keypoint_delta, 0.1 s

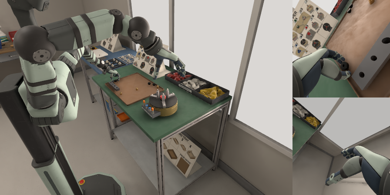R 57 304 614, 0 100 0, 97 0 24, 81, tips 13 -10 103, 18 89 104, 3 89 105, -11 90 102. L -330 744 1466, 0 100 0, -92 0 -40, 35, tips 13 -15 105, 20 -63 106, 5 -63 106, -8 -34 55. Base. Camera 762, -4 54 84, 100 7 0

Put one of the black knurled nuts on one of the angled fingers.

R500500500 L500500500511500505489500495t500494500i500507500m500506500r500500500 B500500500
